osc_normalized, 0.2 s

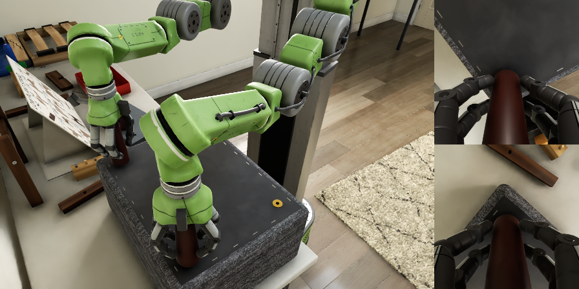R 578 -96 242, -1 0 -100, -89 -46 1, 32, tips 18 -24 146, 18 24 146, -18 24 147, -18 -24 147. L 662 224 242, 0 0 -100, -68 74 0, 33, tips 19 24 147, 18 -24 146, -18 -24 146, -18 24 146. Base. Camera 881 477 744, -59 -50 -64, -64 77 0

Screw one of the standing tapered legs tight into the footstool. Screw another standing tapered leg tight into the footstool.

[-0.001, 0.001, 0.003, 0.008, -0.008, 0.718, 0.50, 0.000, 0.006, 0.000, 0.000, 0.000, 0.000, 0.000, -0.007, 0.001, 0.000, 0.010, 0.002, 0.002, 0.004, -0.001, 0.003, 0.002, 0.717, 0.51, 0.000, -0.012, 0.000, 0.000, 0.006, 0.000, 0.000, 0.006, 0.000, 0.000, -0.008, 0.000, 0.000, 0.000, 0.000]
